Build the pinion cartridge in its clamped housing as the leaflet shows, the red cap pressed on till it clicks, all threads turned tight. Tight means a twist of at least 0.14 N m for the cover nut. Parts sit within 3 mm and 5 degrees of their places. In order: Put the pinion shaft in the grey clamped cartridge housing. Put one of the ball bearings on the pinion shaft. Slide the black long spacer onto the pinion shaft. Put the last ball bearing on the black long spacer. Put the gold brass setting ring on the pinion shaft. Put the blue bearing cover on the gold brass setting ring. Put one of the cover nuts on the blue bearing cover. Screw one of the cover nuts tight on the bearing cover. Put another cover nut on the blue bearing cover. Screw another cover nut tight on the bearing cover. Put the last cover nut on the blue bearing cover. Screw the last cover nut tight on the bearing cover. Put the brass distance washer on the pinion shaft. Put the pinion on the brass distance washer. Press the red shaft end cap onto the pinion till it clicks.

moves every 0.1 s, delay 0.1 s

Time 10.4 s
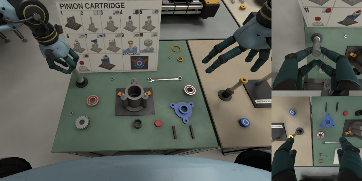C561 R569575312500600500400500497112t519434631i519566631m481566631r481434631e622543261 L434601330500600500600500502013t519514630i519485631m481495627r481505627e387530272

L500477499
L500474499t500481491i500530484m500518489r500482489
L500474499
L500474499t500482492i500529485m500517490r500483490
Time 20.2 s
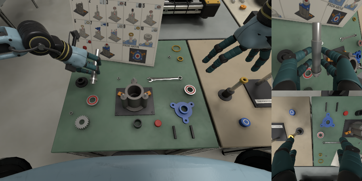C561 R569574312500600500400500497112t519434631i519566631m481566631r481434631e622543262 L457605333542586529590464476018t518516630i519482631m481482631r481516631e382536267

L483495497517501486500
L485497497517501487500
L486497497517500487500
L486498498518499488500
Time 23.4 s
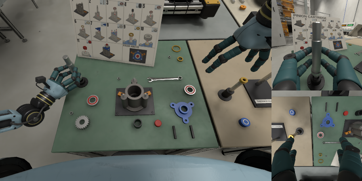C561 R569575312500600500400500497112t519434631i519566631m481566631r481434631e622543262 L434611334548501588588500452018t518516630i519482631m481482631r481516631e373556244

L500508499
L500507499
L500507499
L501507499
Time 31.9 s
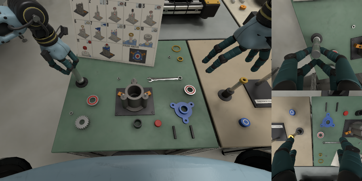C561 R569575312500600500400500497112t519434631i519566631m481566631r481434631e622543262 L433602331500600500597500477013t518513630i519484631m481495630r481505630e384550272

L500490498
Re500501501 L500484499e500492500
L500480499
L500476499
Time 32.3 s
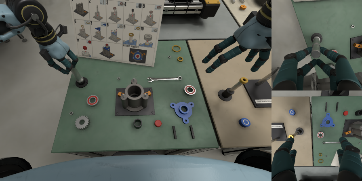C561 R569575312500600500400500497112t519434631i519566631m481566631r481434631e622543261 L433600330500600500597500477013t519513630i519484631m481495630r481505630e384549272

L500475499
L500474499
L500475499
L500479499
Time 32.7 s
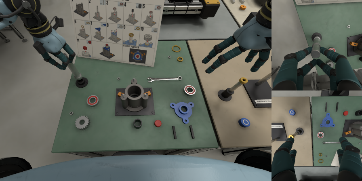C561 R569575312500600500400500497112t519434631i519566631m481566631r481434631e622544262 L433593330500600500597500477013t519513630i519484631m481495630r481505630e384546272

hold
hold
hold
hold
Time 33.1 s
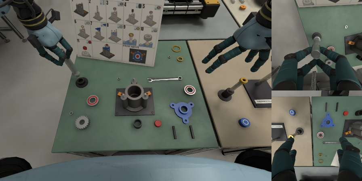C561 R569575312500600500400500497112t519434631i519566631m481566631r481434631e622544262 L433588330500600500597500477013t519513630i519484631m481495630r481505630e384545273

L507493496501500500500
L516488492
L532482486t499476487i501538475
L546478480
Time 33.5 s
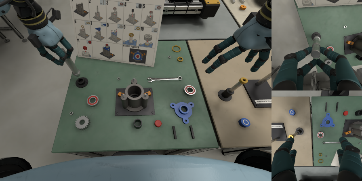C561 R569575312500600500400500497112t519434631i519566631m481566631r481434631e622544261 L434588330500600500597500477013t519513630i519484631m481495630r481505630e385545273

L558475476
L564474474e526486527
L567473473e532481529
L567473472
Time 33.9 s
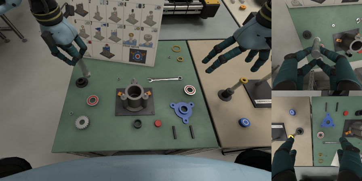C561 R569575312500600500400500497112t519434631i519566631m481566631r481434631e622544262 L451580323500600500597501477013t518513630i519484631m481495630r481505630e390542280

L567472472
L567473471
L567473472
L565475472e551474519
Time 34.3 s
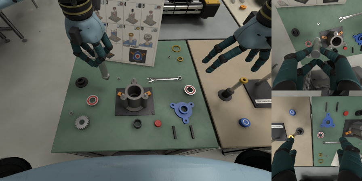C561 R569575312500600500400500497112t519434631i519566631m481566631r481434631e622543262 L473571314499600500597501477013t518513630i519484631m481495630r481505630e403534289

L557482475e546471511
L547492479e537478507
L531505486e524490505
L517513492e512501504
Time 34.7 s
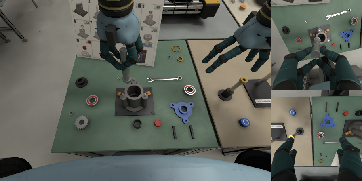C561 R569575312500600500400500497112t519434631i519566631m481566631r481434631e621543262 L492565306499600500597501477013t518513630i519484631m481495630r481505630e419526295

L506513496e504505503
Le500503501
hold
hold
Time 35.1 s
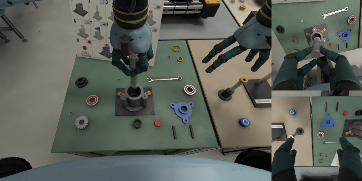C561 R569575312500600500400500497112t519434631i519566631m481566631r481434631e621543262 L497570305500600500597500477013t518513630i519484631m481495630r481505630e422526296

Lt501477488i501539475
hold
hold
hold
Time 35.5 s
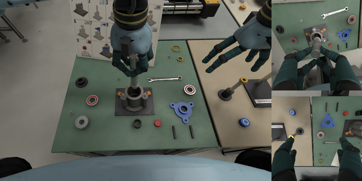C561 R569575312500600500400500497112t519434631i519566631m481566631r481434631e621543262 L497570305500600500597500477013t518513630i519484631m481495630r481505630e422526296

hold
L498498499
hold
hold
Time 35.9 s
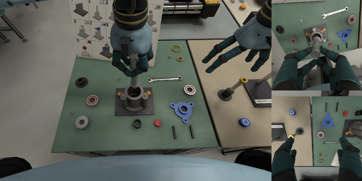C561 R569575312500600500400500497112t519434631i519566631m481566631r481434631e621543262 L497570305500600500597500477013t519513630i519484631m481495630r481505630e422526296

hold
hold
L499509498500500501500
L500520499500500503500
L500536499
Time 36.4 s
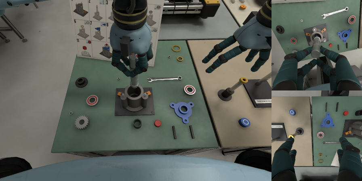C561 R569575312500600500400500497112t519434631i519566631m481566631r481434631e621543262 L497570305500600500597500477013t519513630i519484631m481495630r481505630e422527296

L500546499500500502500
L499551498
L498550498
L498539498
